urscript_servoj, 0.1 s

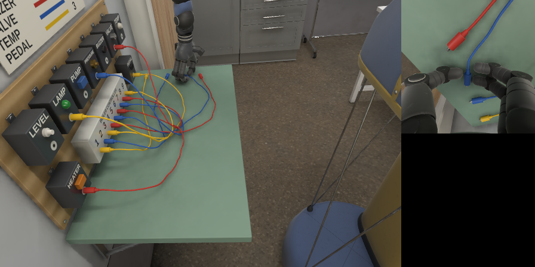R joints 96 63 -121 103 -62 -8 65, 700 -517 803, 9 -4 -99, 46 89 0, 20, tips 0 -22 158, 15 20 159, -15 20 160. Torso joints 730. Base. Camera 534 523 1410, 10 -73 -67, -99 -4 -9
servoj([1.6769, 1.1057, -2.1050, 1.7949, -1.0863, -0.1457, 1.1342])
rq_move(222)
set_thumb([0.000, -0.022, 0.158])
set_index([0.015, 0.020, 0.159])
set_middle([-0.015, 0.020, 0.160])
set_torso([0.730])
set_base([0.000, 0.000, 0.0000])

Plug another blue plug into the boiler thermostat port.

servoj([1.6753, 1.1064, -2.1061, 1.7957, -1.0847, -0.1487, 1.1340])
rq_move(237)
set_thumb([0.000, -0.017, 0.159])
set_index([0.015, 0.017, 0.160])
set_middle([-0.015, 0.015, 0.160])
set_base([0.000, 0.000, 0.0001])
